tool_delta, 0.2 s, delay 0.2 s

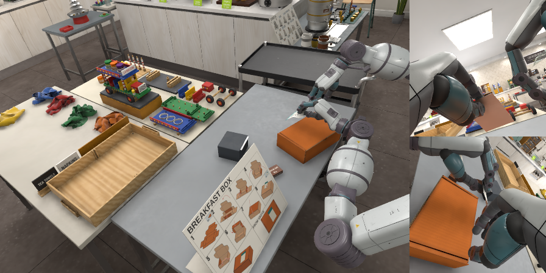R 464 783 1125, -7 99 11, -91 -2 -40, 24, tips 21 36 153, 30 80 154, 6 81 154. L 358 762 1031, -55 49 67, 46 85 -25, 0, tips 22 -49 152, 29 -64 154, 5 -65 154. Base. Camera 959, -7 64 77, 99 11 0

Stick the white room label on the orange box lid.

R500500500500500500501t500500500i500500500m500500500 L540578479506511502501t501489496i500509496m500504498 B500500500
